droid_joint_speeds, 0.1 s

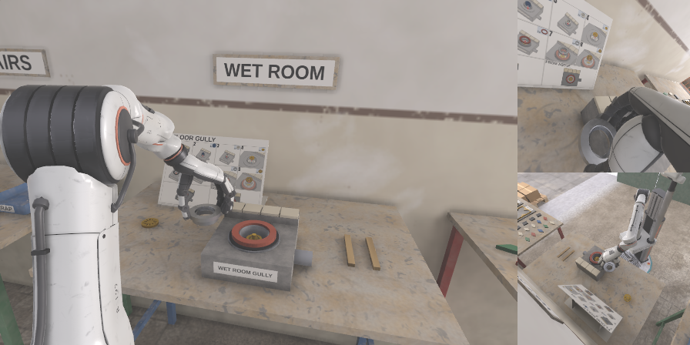R joints -45 11 96 -58 72 60, 551 341 133, 0 0 -100, 95 -32 0, 88, tips 21 13 177, 30 122 178, 6 123 178, -17 117 173, -39 119 155. Torso joints 395. Base. Camera 4 -256 548, 76 55 -35, 60 -80 3

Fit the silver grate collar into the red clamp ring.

[0.41, -0.29, 0.21, 0.17, -0.22, -0.34, 0.46, 0.000, 0.000, 0.000, 0.000, 0.000, 0.000, 0.000, 0.000, 0.000, 0.000, 0.000, 0.000, 0.000, 0.000, 0.000, 0.000, 0.000, 0.000, 0.00]
